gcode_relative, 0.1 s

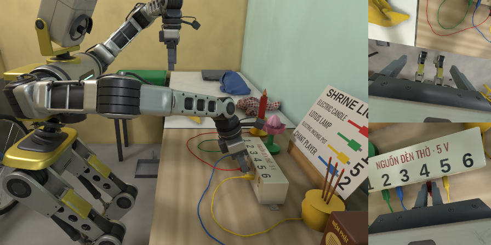R 631 -171 51, 40 2 -91, 5 -100 0, 12. L 391 95 309, 0 0 -100, 0 -100 0, 110. Base. Camera 463 -799 478, -3 91 -41, 100 4 1

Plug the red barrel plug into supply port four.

T1 G91 G1 X1.9 Y0.1 Z0.1 A-0.2 B0.0 C0.2 S0.0
